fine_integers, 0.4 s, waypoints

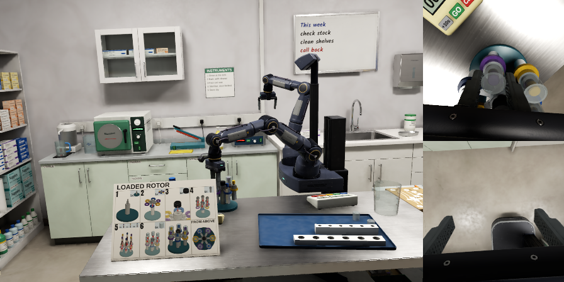R 170 -494 423, 1 -28 -96, -100 -4 0, 110. L 612 433 146, 0 0 -100, 54 -84 0, 31. Base. Camera 662 2105 690, -2 -98 -19, -100 3 -4
17017,-49397,42265,21096,-20341,2931,11000,61171,43334,14620,-30103,-8866,-16,3100,0,0,0

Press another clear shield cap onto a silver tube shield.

17016,-49399,42264,21093,-20340,2943,11000,61175,43300,14287,-30102,-8864,-17,0,0,-24,-3
